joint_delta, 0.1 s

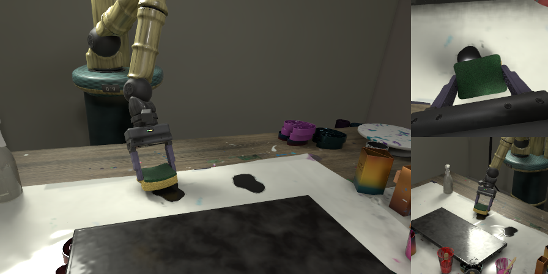R joints -38 56 -21 116 150 28 38, 573 212 43, 51 22 -83, 41 -91 0, 79. Torso joints 677. Camera 1209 247 402, -92 13 -38, 12 99 4

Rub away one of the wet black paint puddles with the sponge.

R469526480483494508535499
